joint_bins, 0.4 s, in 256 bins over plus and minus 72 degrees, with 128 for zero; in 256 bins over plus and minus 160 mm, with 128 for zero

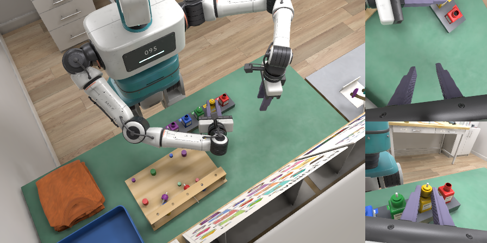R joints 60 -10 -65 48 -66 99 -94, 312 169 90, -80 44 -41, 49 87 0, 23. L joints 112 56 -99 100 -77 96 -75, 455 293 196, 0 0 -100, -88 48 0, 45. Torso joints 387. Base. Camera 836 -251 1178, -42 22 -88, 51 86 -3

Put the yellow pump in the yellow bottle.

128 128 128 127 128 128 127 90 128 128 128 128 128 128 128 89 128 128 128 128
